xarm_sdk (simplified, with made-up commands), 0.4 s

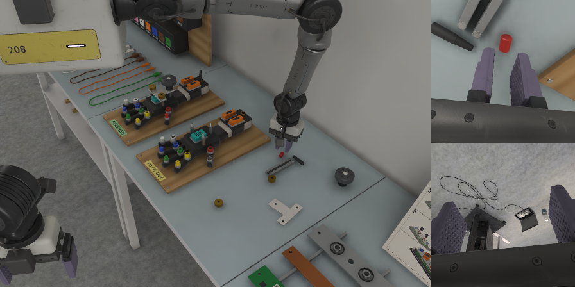R 518 13 336, 0 0 -100, 0 100 0, 94. L -46 595 42, 0 0 -100, -59 -81 0, 22. Base. Camera 936 260 958, -74 8 -67, 12 99 -1
right.set_servo_cartesian([517.6, 12.9, 335.8, 180.0, 0.0, 180.0])
right.set_gripper_position(850)
left.set_servo_cartesian([-46.2, 594.6, 42.0, 179.9, 0.1, -36.3])
left.set_gripper_position(196)
base.move(0.0, 0.0, 0.0)

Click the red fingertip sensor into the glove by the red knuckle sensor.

right.set_servo_cartesian([517.6, 13.0, 335.7, 180.0, 0.0, 180.0])
left.set_servo_cartesian([-46.3, 594.3, 38.7, 179.9, 0.2, -36.0])
base.move(0.1, 0.1, 0.0)
